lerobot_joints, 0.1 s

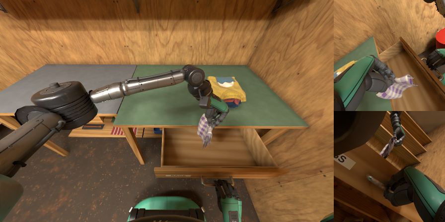R joints 12 52 -100 93 -93 -103 138, 239 -230 691, 88 -1 -48, 48 1 88, 0, tips 16 38 124, 22 52 125, 4 50 125, -12 55 121, -28 53 110. L joints 85 9 -83 87 93 -60 -15, 404 -178 933, -10 0 -99, 1 100 0, 0, tips 15 -44 123, 24 -54 126, 4 -55 124, -13 -49 121, -28 -51 109. Torso joints 243. Base. Head 0 40. Camera 139 0 1294, 68 0 -74, 0 -100 0
{"right_j1.pos": 11.5, "right_j2.pos": 52.3, "right_j3.pos": -100.1, "right_j4.pos": 93.3, "right_j5.pos": -93.2, "right_j6.pos": -103.3, "right_j7.pos": 137.6, "right_grip.pos": 0, "right_thumb_x.pos": 15.6, "right_thumb_y.pos": 38.3, "right_thumb_z.pos": 123.5, "right_index_x.pos": 21.7, "right_index_y.pos": 51.8, "right_index_z.pos": 124.6, "right_middle_x.pos": 3.9, "right_middle_y.pos": 50.2, "right_middle_z.pos": 124.7, "right_ring_x.pos": -12.4, "right_ring_y.pos": 55.1, "right_ring_z.pos": 121.1, "right_little_x.pos": -28.1, "right_little_y.pos": 53.2, "right_little_z.pos": 109.6, "left_j1.pos": 85.3, "left_j2.pos": 9.0, "left_j3.pos": -82.5, "left_j4.pos": 86.8, "left_j5.pos": 92.8, "left_j6.pos": -60.1, "left_j7.pos": -15.4, "left_grip.pos": 0, "left_thumb_x.pos": 14.9, "left_thumb_y.pos": -44.0, "left_thumb_z.pos": 123.5, "left_index_x.pos": 23.5, "left_index_y.pos": -53.7, "left_index_z.pos": 126.1, "left_middle_x.pos": 3.8, "left_middle_y.pos": -55.3, "left_middle_z.pos": 123.8, "left_ring_x.pos": -12.9, "left_ring_y.pos": -49.2, "left_ring_z.pos": 121.5, "left_little_x.pos": -27.6, "left_little_y.pos": -50.7, "left_little_z.pos": 108.7, "t1.pos": 243.2, "forward.pos": 0.0, "left.pos": 0.0, "turn_left.pos": 0.0, "pan.pos": 0.0, "tilt.pos": 40.2}

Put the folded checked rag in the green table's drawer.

{"right_j1.pos": 11.3, "right_j2.pos": 52.3, "right_j3.pos": -100.1, "right_j4.pos": 93.1, "right_j5.pos": -93.2, "right_j6.pos": -103.7, "right_j7.pos": 138.8, "right_grip.pos": 0, "right_thumb_x.pos": 15.6, "right_thumb_y.pos": 63.5, "right_thumb_z.pos": 112.4, "right_index_x.pos": 20.7, "right_index_y.pos": 43.9, "right_index_z.pos": 121.2, "right_middle_x.pos": 4.4, "right_middle_y.pos": 45.4, "right_middle_z.pos": 122.0, "right_ring_x.pos": -11.4, "right_ring_y.pos": 53.1, "right_ring_z.pos": 120.1, "right_little_x.pos": -26.2, "right_little_y.pos": 45.6, "right_little_z.pos": 106.7, "left_j1.pos": 84.6, "left_j2.pos": 6.2, "left_j3.pos": -83.7, "left_j4.pos": 85.7, "left_j5.pos": 91.0, "left_j6.pos": -58.8, "left_j7.pos": -13.6, "left_grip.pos": 0, "left_thumb_x.pos": 19.5, "left_thumb_y.pos": -72.4, "left_thumb_z.pos": 108.3, "left_index_x.pos": 19.3, "left_index_y.pos": -35.2, "left_index_z.pos": 117.5, "left_middle_x.pos": 4.3, "left_middle_y.pos": -49.6, "left_middle_z.pos": 121.5, "left_ring_x.pos": -12.9, "left_ring_y.pos": -49.4, "left_ring_z.pos": 121.6, "left_little_x.pos": -27.6, "left_little_y.pos": -50.6, "left_little_z.pos": 108.7, "t1.pos": 243.2, "forward.pos": -0.1, "left.pos": 0.0, "turn_left.pos": 0.0, "pan.pos": 0.1, "tilt.pos": 40.2}
